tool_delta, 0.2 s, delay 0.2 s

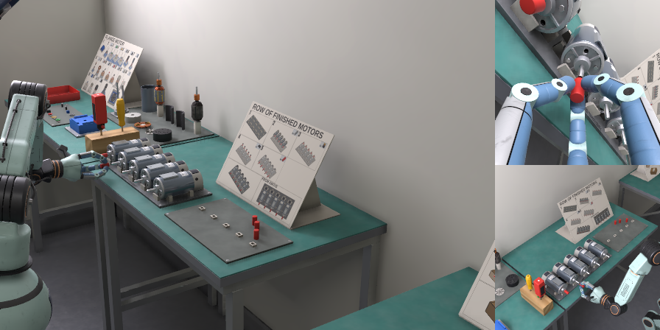R -488 879 2251, 83 13 54, 53 -49 -70, 10, tips 0 -12 146, 11 7 146, -12 7 147. Base. Camera 1722, 0 36 93, 100 0 0

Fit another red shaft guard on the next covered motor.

R501501513500498500490t500503499i495498498m506496497 B500500500
